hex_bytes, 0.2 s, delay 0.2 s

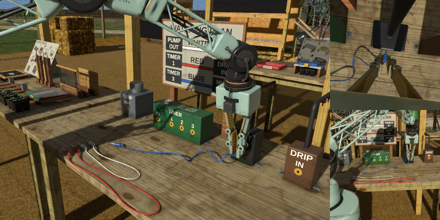R 257 468 884, 10 99 10, 72 0 -69, 13. Base. Camera 538, 0 34 94, 100 -1 0

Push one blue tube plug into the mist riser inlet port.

83A7FB806800800800FFF8008007FE
